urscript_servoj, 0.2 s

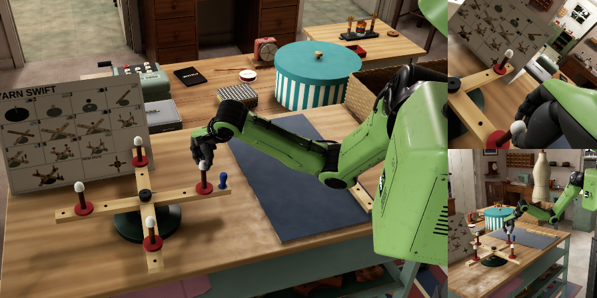R joints 13 27 108 -96 47, 510 -360 161, 0 1 -100, 68 -74 0, 15, tips 16 31 124, 23 63 125, 6 60 125, -10 43 56. Torso joints 845. Base. Camera 260 586 947, 16 -78 -60, -98 -21 1
servoj([0.2346, 0.4646, 1.8875, -1.6745, 0.8219])
rq_move(214)
set_thumb([0.016, 0.031, 0.124])
set_index([0.023, 0.063, 0.125])
set_middle([0.006, 0.060, 0.125])
set_ring([-0.010, 0.043, 0.056])
set_torso([0.845])
set_base([0.000, 0.000, 0.0000])

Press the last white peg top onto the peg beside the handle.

servoj([0.2464, 0.4744, 1.8634, -1.6684, 0.8328])
rq_move(254)
set_thumb([0.015, 0.042, 0.121])
set_index([0.023, 0.058, 0.124])
set_middle([0.006, 0.055, 0.123])
set_base([0.000, 0.000, -0.0001])
